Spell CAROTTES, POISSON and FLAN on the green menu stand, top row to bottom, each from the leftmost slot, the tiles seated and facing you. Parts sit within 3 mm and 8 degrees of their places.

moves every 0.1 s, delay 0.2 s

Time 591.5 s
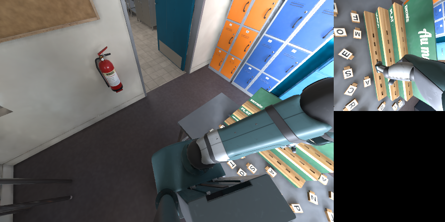C557 R664645288514582445536547580000t563557604i521542563m505541612e577537283 E485558

R500500501
hold
R500500500
hold
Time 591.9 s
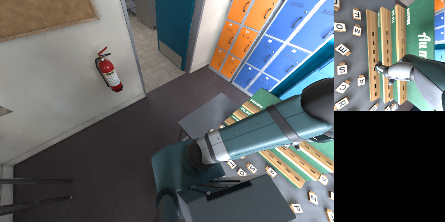C557 R665644289516582445535547581000t563557604i521542563m505541612e578537283 E485558

B500500495
B499500481
B497500463
R500500499 B496500450
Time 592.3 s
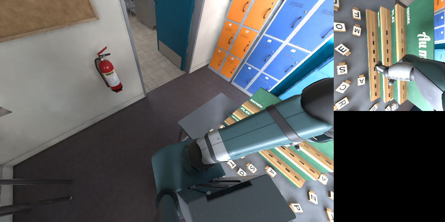C557 R665644289516582445535547581000t563557604i521542563m505541612e578537283 E485558

B496500450
B498500461
B499500480
hold
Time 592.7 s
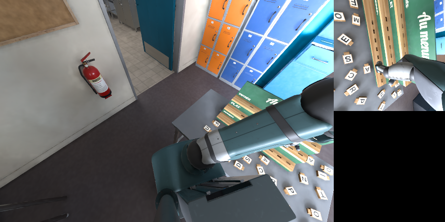C557 R665644289516582445535547581000t563557604i521542563m505541612e578537283 E485558

hold
R500500500
hold
hold
